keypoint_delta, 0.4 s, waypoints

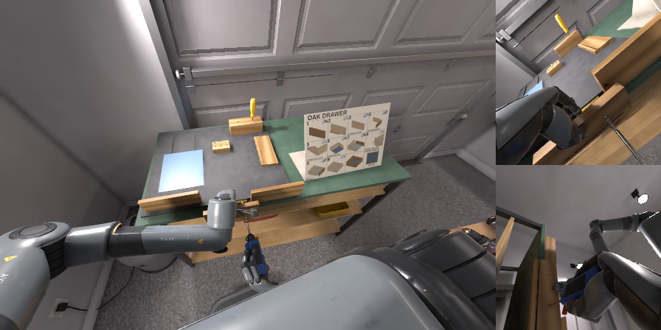R 18 638 148, -19 -8 98, -78 -59 -20, 37, tips 17 20 123, 26 71 125, 6 75 125, -14 67 121. L -63 602 300, 1 100 -1, 13 -1 -99, 11, tips 17 -33 123, 25 -61 124, 6 -61 125, -14 -60 121. Base. Camera 635, 0 75 66, 100 0 0

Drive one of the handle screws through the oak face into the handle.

R496497505489494496511510502t506543483i498470488m499480493r500499499 L500500501498500511501500488t506459477i498526487m500514493r499505498 B500500500
